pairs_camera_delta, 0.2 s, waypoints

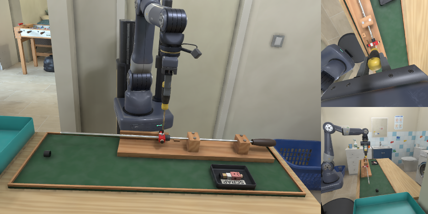R 22 -58 825, -7 90 43, -1 43 -90, 31. Base. Camera 1332, 8 -91 -42

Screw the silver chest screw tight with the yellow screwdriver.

position x=-1 y=+6 z=+3 rotation rx=+2.0 ry=-24.7 rz=-11.8 grip=-10 | base forward=+0 left=+0 turn_left=+0.0
